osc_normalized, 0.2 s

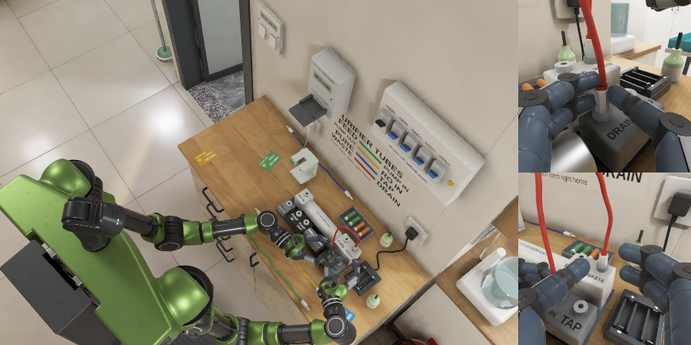R 540 -420 1009, 96 22 -19, 25 -95 18, 26, tips 0 -22 145, 12 21 146, -12 21 146. L 559 -343 928, 56 -83 -3, -83 -55 -10, 6, tips 0 10 145, 12 -12 146, -12 -14 146. Base. Camera -8 -566 2511, 35 34 -87, 67 -74 -1

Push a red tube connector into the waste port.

[0.000, 0.000, 0.000, 0.000, 0.000, 0.000, 0.59, 0.000, 0.000, 0.000, 0.000, 0.000, 0.000, 0.000, 0.000, 0.000, 0.004, 0.003, 0.027, 0.000, 0.000, 0.000, 1.00, 0.000, 0.000, 0.000, 0.000, 0.000, 0.000, 0.000, 0.000, 0.000, 0.000, 0.000, 0.000]
